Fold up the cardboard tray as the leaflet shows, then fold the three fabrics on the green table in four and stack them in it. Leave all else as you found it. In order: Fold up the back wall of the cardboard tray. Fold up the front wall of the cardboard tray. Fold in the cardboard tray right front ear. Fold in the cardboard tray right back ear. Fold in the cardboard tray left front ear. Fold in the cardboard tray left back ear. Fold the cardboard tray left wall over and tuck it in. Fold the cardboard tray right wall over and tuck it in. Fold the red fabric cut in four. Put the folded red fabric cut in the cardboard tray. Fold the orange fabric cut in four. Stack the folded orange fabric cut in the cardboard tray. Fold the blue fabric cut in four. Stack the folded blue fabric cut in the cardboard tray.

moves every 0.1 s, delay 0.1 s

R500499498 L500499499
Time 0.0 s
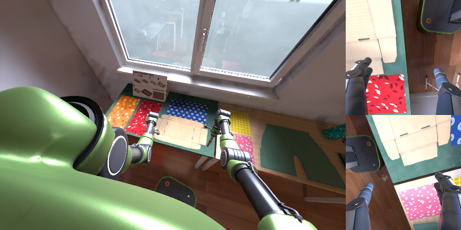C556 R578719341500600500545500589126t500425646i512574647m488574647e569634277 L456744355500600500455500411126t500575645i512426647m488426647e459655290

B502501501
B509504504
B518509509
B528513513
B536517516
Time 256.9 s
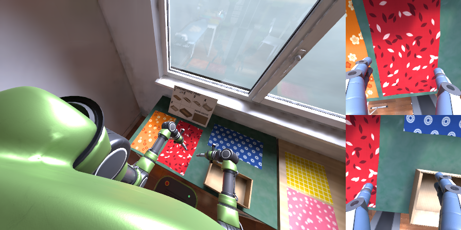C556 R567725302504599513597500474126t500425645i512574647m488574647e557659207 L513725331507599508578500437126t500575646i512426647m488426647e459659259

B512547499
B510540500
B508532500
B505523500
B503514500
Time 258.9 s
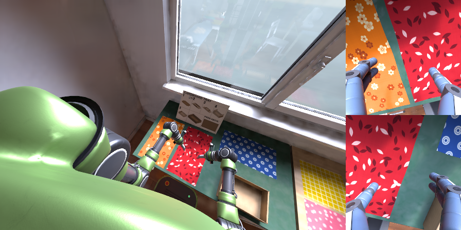C556 R566728304504598517600496498103t500440646i512560647m488560647e555659213 L514728332509599512560504420104t500561646i512440647m488441647e457659264

R499509503501479496500t500512500i500489500m500490500 L504510500504521501500t500489500i500511500m500511500
R499509503500480496500t500513500i500488500m500489500 L504509500504521502500t500489500i500511500m500512500
R500510504500480496500t500512500i500489500m500489500 L504509500503521502500t500489500i500511500m500512500
R499509504499480496500t500511500i500489500m500489500 L504510500502521503500t500489500i500511500m500512500
R499510504498479496500t500505500i500495500m500490500 L504509501502521503500t500490500i500510500m500505500
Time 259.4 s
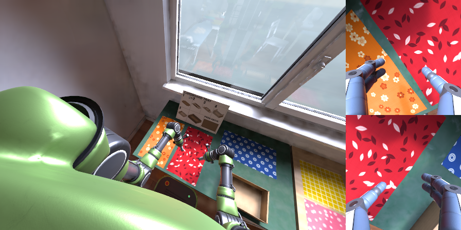C556 R566732306505598519596490528069t500458645i512543647m488544647e557659219 L516732332511598514533510406071t500545646i512456647m488458647e460659269

R499509504497479496500t500504500i500495500m500495500 L504509501501521504500t500496500i500505500m500505500
R499509504496479497500t500501500i500500499m500500499 L504509501501521504500t500500499i500500499m500501500
R499509504496480497500t500506499i500496499m500498499 L505509501500521505500t500495499i500504499m500506499
R499509504495480498500t500501500i500497500m500498500 L505510501499521505500t500497500i500502500m500502500
R499510503494480498500t500504500i500496500m500496500 L505509501498521505500t500494500i500505500m500504500
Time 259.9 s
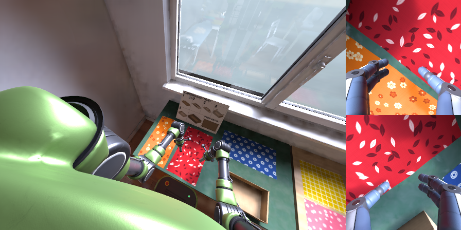C556 R565737308504599515582488555058t500464645i512538646m488539646e559658227 L517737333509599512502512401058t500538645i512463646m488464646e464658275

R499509504494479499500t500498500i500499500m500498500 L504509501497521505500t500500501i500500501m500499500
R499509504493479499500 L504509500497521505500t500501500m500499500
R499509504493479500500t500498500 L504509501496521505500i500499500
R499509504493479500500 L505509501496521505500
R499509504493479501500 L505509501495521506500
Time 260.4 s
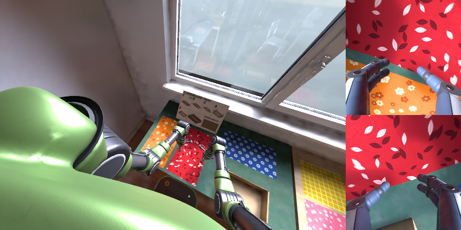C556 R565741309501600507562494578058t500462645i512537646m488537646e560656239 L519741333504600505471506404058t500538646i512463647m488463646e471656283

R499510504493481501500 L504510501495520505500
R499514503495486501500 L503515500497514504500
R499519501 L501519500
R499518500 L500519499
R500514499 L500514499
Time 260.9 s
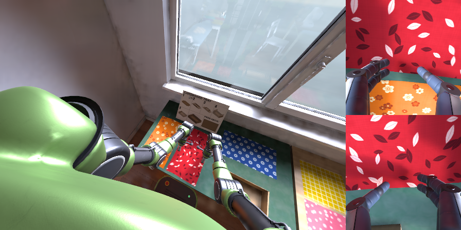C556 R565748310500600500546500589058t500462645i512537646m488536646e561652249 L520748333500600500454500411058t500538645i512463647m488463646e478653290

R500509499 L500509499
R500506499 L500506499
R500503499
hold
Ri500500501m500501501
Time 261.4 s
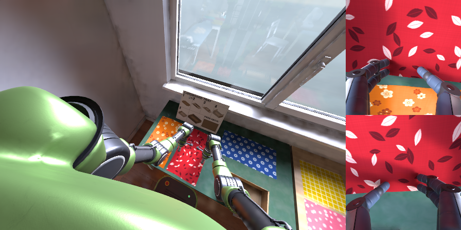C556 R565750311500600501546499589058t500462645i512537646m488536646e562652252 L521750334500600501454500411058t500538645i512463646m488463646e480652292

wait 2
R499502499500500500500i500501501m500502501 L499503499500500499500
R499503498501500499500 L499503499501500499500
hold
Lm500499501
R500503499m500502500 Lt500500501i500500501
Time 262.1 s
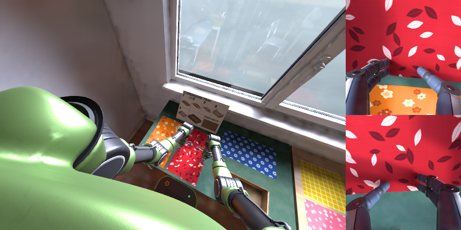C556 R565750311501600502546498589057t500462645i512537647m488537647e561652251 L521750334500600501454501411058t500538645i512463646m488463647e480653292

Rt500499501
Ri500501500
hold
Rt500504500i500496500m500497500 Lt500496500i500504500m500504500
Rt500505500i500495500m500495500 Lt500495500i500505500m500505500
hold
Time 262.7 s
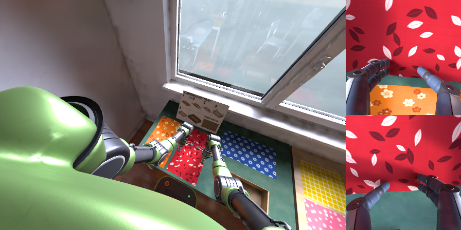C556 R565750311501600501546499589057t500462645i512536647m488537647e562652252 L521750334500600501454501411057t500538646i512464647m488464647e480653292

Ri500495500m500495500 Lt500495500i500505500m500505500
Rt500505500i500495500m500495500 Lt500495500i500506500m500506500
Ri500495500m500495500 Lt500495500
Rt500500501i500495500m500495500 Lt500495500i500506500m500506500
Ri500495500m500495500 Lt500495500i500506500m500506500
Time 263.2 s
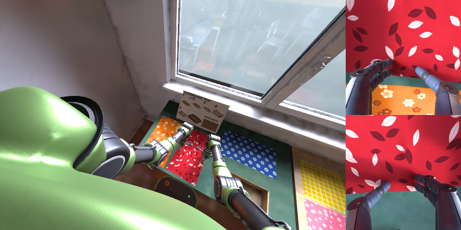C556 R565750311501600501546499589050t500464645i512531647m488531647e562652252 L521750334500600501454501411047t500534645i512470647m488470647e480653292

Ri500495500m500495500 Lt500495500i500506500m500506500
Ri500495500m500495500 Lt500495500i500506500m500506500
Ri500495500m500495500 Li500506500m500506500
Ri500495500m500495500 Lt500496500i500506500m500506500
Ri500495500m500495500 Lt500496500i500506500m500505500
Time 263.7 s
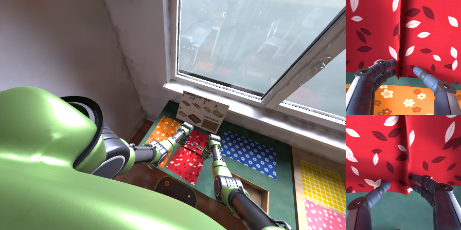C556 R565750311500600501546499589044t500463646i512524647m488524647e562652252 L521750334500600501454501411035t500529645i512477647m488478647e480653291

Ri500495500m500495500 Lt500496500i500505500m500505500
Ri500495500m500495500 Lt500496500i500505500m500505500
Ri500495500m500495500 Lt500496500i500505500m500505500
Ri500495500m500495500 Lt500496500i500505500m500505500
Ri500495500m500495500 Lt500496500i500505500m500505500
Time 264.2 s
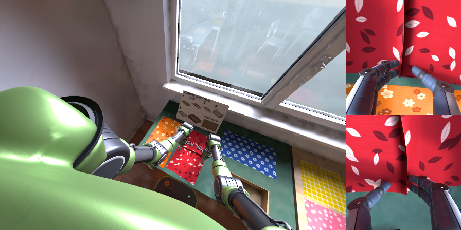C556 R565750311500600501546499589037t500463646i512517647m488517647e562652252 L521750334500600501454501411023t500525645i512485647m488485647e480653291

Ri500495500m500495500 Lt500501500i500505500m500505500
Ri500495500m500495500 Li500505500m500505500
Ri500495500m500495500 Li500505500m500505500
Ri500495500m500495500 Li500505500m500505500
Ri500495500m500495500 Lt500501501i500505500m500505500
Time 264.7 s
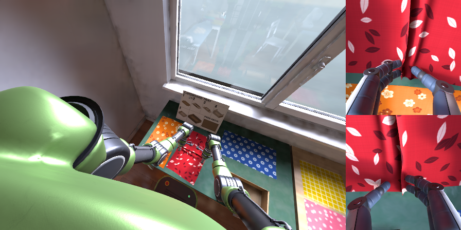C556 R565750311500600501546499589031t500463646i512511647m488511647e562652252 L521750334501600501454502411019t500526645i512489647m488491647e479653291

Ri500495500m500495500 Li500506500m500505500
Ri500495500m500495500 Li500506500m500506500
Ri500495500m500495500 L498504497500500500500i500506499m500506499
Ri500495500m500495500 Lt500499500i500502499m500502499
Rt500501500i500497500m500498500 Lt500487496i500510495m500510495
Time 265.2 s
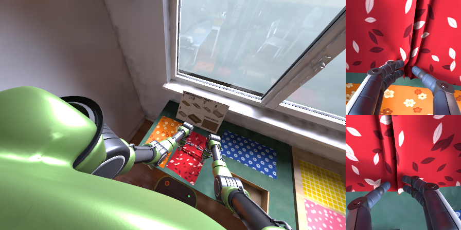C556 R565750311500600501546499589024t500463646i512504647m488504647e562652252 L521750334501600502454502411015t500527646i512494647m488496647e479653291

Rt500513497i500492496m500493496 Lt500476491i500518491m500517491
Rt500526492i500485491m500485491 Lt500470486i500523487m500521487
Rt500534488i500480487m500479487 Lt500477489i500518490m500517490
Rt500526490i500483490m500483490 L500501500m500517490
Rt500520492i500485493m500486493
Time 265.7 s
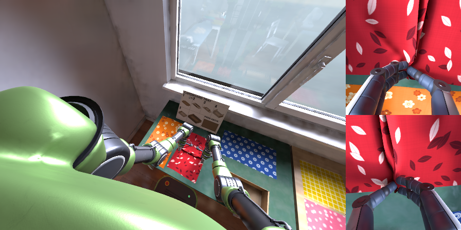C556 R565751311501600501546499589000t500480641i512493641m488493641e561652251 L520750334501600501454501411000t500516642i512502643m488503643e479653291

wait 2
Rt500521491
Ri500487491m500487492
Rt500522491
hold
R500496499 L499496499
R500487499 L499487499
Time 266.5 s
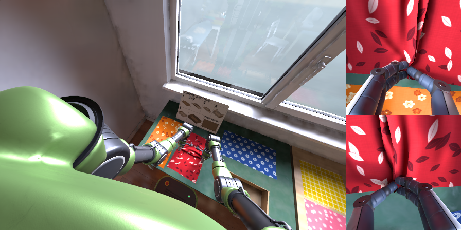C556 R565750310501600502546498589000t500480642i512492642m488492642e561652251 L521750334501600501454501411000t500516642i512502643m488503643e479653291

R500479499501500499500 L499479499502500499500
R499475498503500498500 L499475498504500498500
R499475498505500498500 L499475498505500498500
R499477498506500497500 L499477498506500497500
R500478499506500497500 L499478499506500497500
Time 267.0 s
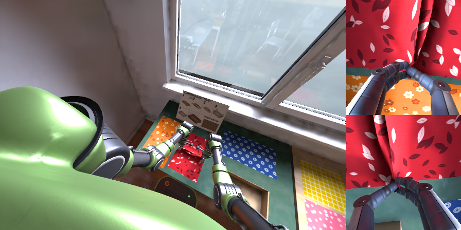C556 R565741310503600506546493588000t500480642i512492642m488492642e560655242 L520741333503600506454507412000t500515642i512503643m488503643e473656284

R500478499506500497500 L500478499506500497500
R500481499505500497500 L500481499505500498500
hold
L499495499
hold
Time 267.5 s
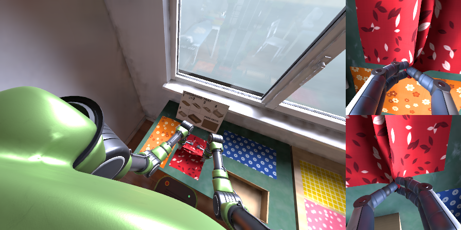C556 R565735310507599512546486588000t500480642i512492642m488492642e559657236 L520735334506599512454514412000t500515642i512503643m488503643e470657279

hold
R501507503498500501500 L501507503498500501500
R503514506496500502500 L503514506496500502500
R504520509494500503500 L504520509494500503500
R505521510494500504500 L505521510494500503500
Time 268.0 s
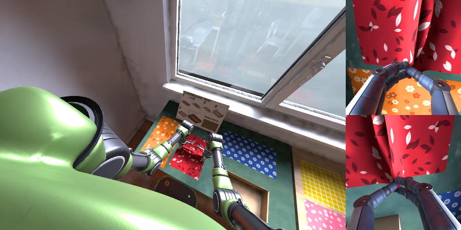C556 R566739312505600508546490588000t500480642i512492642m488492642e560655242 L521738335504600509454510412000t500515642i512503643m488503643e473656284

R505521508494500503500 L504521508494500503500
R504520506495500503500 L504520507495500502500
R503520505496500502500 L503520505496500502500
R502518505497500502500 L503518505497500502500
R502513503 L501513503
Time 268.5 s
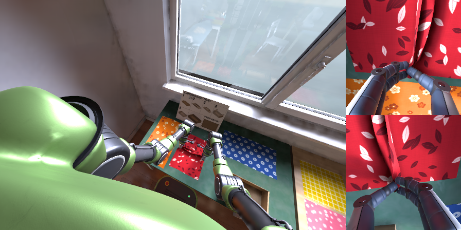C556 R567748315500600501546499589000t500480642i512492642m488492642e562650255 L523748338501600501454501411000t500515642i512503643m488503643e481651294

hold
hold
hold
hold
Rt500519492i500490494m500491494 Lt500481492i500512493m500513492
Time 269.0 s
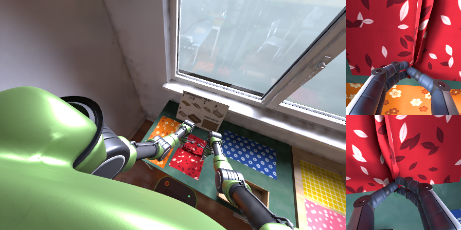C556 R567749315500600500546500589000t500480642i512492642m488492642e563648258 L523749339500600501454500411000t500515642i512503643m488503643e483650296

R500499499t500510497i500506500m500507500 L500499500t500492498i500497499m500498499
Rt500499502i500525504m500525504 Lt500505503i500480503m500480503
Rt500495503m500531504 Lt500510504i500476503m500477503
Rt500491504i500529503m500529504 L499499499t500513504i500474503m500474503
Rt500494502i500516502m500515502 Lt500508502i500486501m500485501
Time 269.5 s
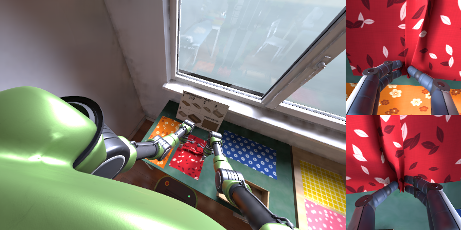C556 R567749315500600500546500589028t500476645i512519646m488522646e563649258 L523749339500600501454500411028t500523646i512478647m488479647e483650296

Ri500509501 Lt500505500i500494500m500493500
Ri500502500 Lt500503500m500499500
Li500501500
L500499499
Rm500499500
hold
Lt500500501
Lt500499500
hold
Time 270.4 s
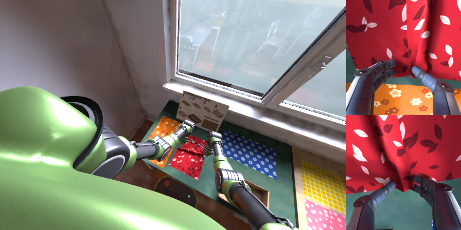C556 R567749315500600500546500589032t500475646i512524646m488524647e563649258 L523749339500600501454500411033t500526646i512476646m488476647e483650296

Lt500499500
R499498499
Lt500499500
R499498498
hold
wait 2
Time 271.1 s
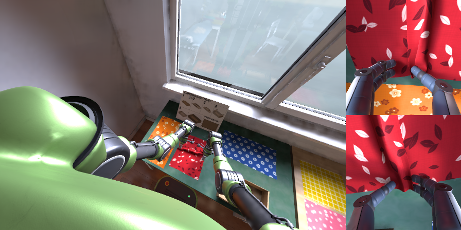C556 R567749315500600500546500589032t500475646i512524646m488524647e563649257 L523749339500600501454500411032t500525646i512476646m488476647e483650296

R498488496502500499500 L498488496502500499500
R496478491503500498500 L495478491503500498500
R491475482504500498500 L491476481504500498500
R486481473503500498500 L486481472503500498500
R482490465502500499500 L482490465
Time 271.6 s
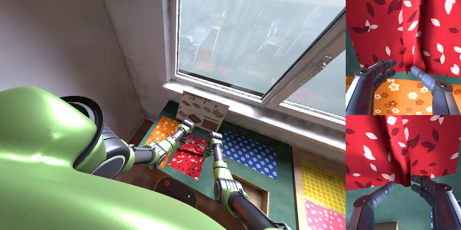C556 R564742310502600504546495589032t500475646i512524646m488524647e560654244 L520742333502600504454505411032t500525646i512476646m488476647e475655286

R480497461 L480497461
R479502460 L479502461
R480505462 L480505462
R483508466499500501500 L482508466499500500500
R485511470498500501500 L485511470499500501500
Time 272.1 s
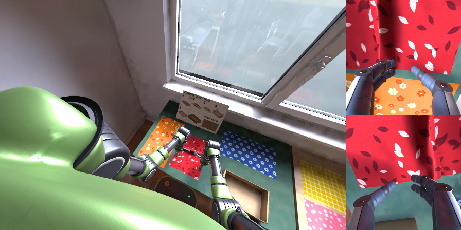C556 R557743296502600504546495589032t500475646i512524646m488524647e557658227 L513743319502600504454505411032t500525646i512476646m488476647e464658272

R487514474 L487514474498500501500
R489515478498500501500 L490514479498500501500
R493511485498500501500 L493511485498500501500
hold
R499501497
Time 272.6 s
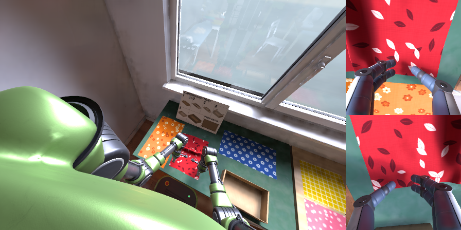C556 R553748288501600502546498589032t500475646i512524646m488524647e557659223 L509748311501600502454502411032t500525646i512476646m488476647e461659269

L499500499
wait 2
R499502499 L499502499
R499504499 L500504499
R500506500 L500506499
R499507498 L499506498
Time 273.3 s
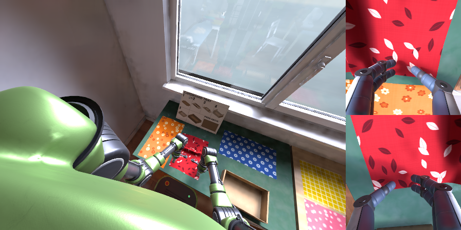C556 R553749287501600501546498589032t500475646i512524646m488524647e557659223 L509749311501600502454502411032t500525646i512476646m488476647e461659269

R496505492 L496505492
R492502485 L492503485
R489501478 L489503478
R488501475 L487502475t500504501
R487501474 L486502474
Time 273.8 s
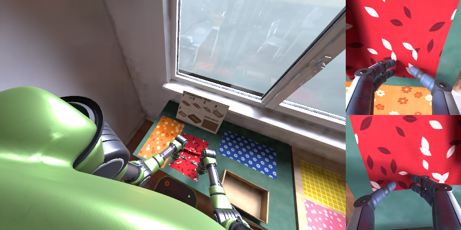C556 R550750283501600502546498589031t500476645i512524646m488524647e556659218 L507750307501600502454502411029t500522645i512476646m488476647e457659265

R487501474 L486502475t500505501
R487501475 L486502475t500506502
R487501475t500498501 L486502475
R488501475m500501500 L486502474t500506502m500501500
R488501474 L486502474t500506502
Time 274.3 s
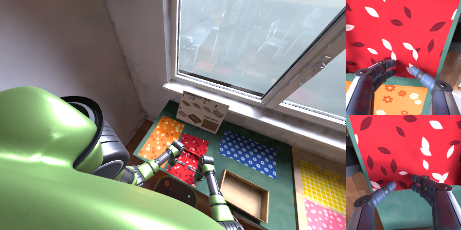C556 R545750273501600502546498589030t500476645i512524646m488524647e557659209 L501750296501600502454502411030t500523645i512476646m488476647e450658259

R488501474t500497501 L486502475t500506502
R488500475 L487501476t500507502
R491494482t500496501 L490496482
R495489491m500499500 L495490491
R501487503t500499500 L501488503
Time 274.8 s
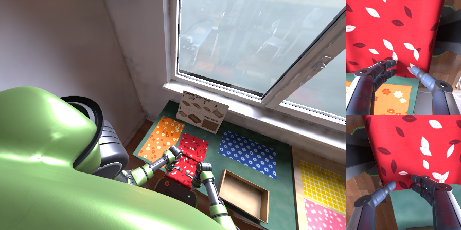C556 R541749265501600501546498589033t500474646i512524646m488525647e558658201 L497749288500600502454502411035t500528647i512476646m488477647e443657254

R506490512501500500500t500501500 L506490512501500499500t500498499
R509493518 L509493517t500496499
R510494520502500499500 L510494519t500496499
R510494519 L510494520501500499500t500497499
R509494519 L509495520502500499500
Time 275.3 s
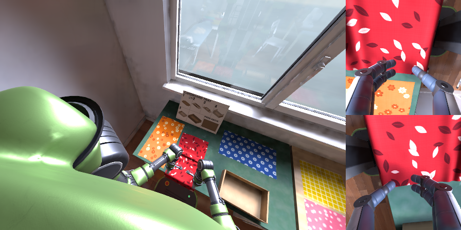C556 R544745270501600503546497589033t500474646i512524646m488524647e557658204 L499745293502600503454503411033t500526646i512476646m488477647e446658256

R509494519501500499500 L509495519
R509495518501500499500 L509495518
R507496513 L506496512501500500500
hold
L501499501
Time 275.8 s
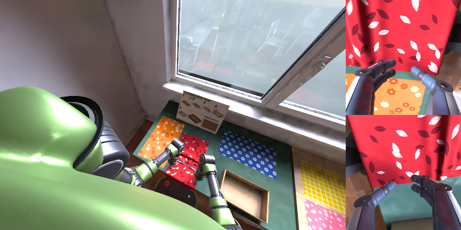C556 R547743277502600504546495589033t500474646i512524646m488524647e556659209 L503744301502600504454505411032t500525645i512476646m488477647e450658259

hold
hold
hold
hold
R504500511 L504500510
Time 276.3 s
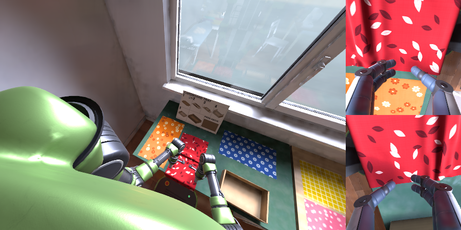C556 R548743278502600504546495589033t500474646i512524646m488524647e557659209 L503743301502600505454505411032t500525645i512476646m488477647e450658259

R508500523500499500500 L508500520500499500500
R512500533500498500500 L512499529499498500500
R513500535499498501500 L513500531499498501500
R513499535499498501500 L513499532499498501500
R512500533499498501500 L513501530
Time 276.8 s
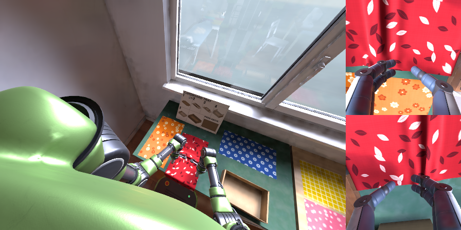C556 R552743289501600503544496590033t500474646i512524646m488524647e556659221 L508744311502600503456504410032t500525645i512476646m488477647e458659266

R511508527499498500500 L511508524499499501500
R508515519498499500500 L508515518499499501500
R505518511 L505517510
R502514505 L502514505
R500510501 L500510500
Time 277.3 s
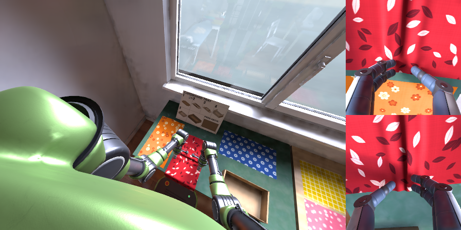C556 R555749297501600501543499590033t500474646i512524646m488524647e557657234 L511749319501600502457502410032t500525645i512476646m488477647e465658274

R500507499 L500507499500500500500
hold
L500503499m500499500
hold
hold
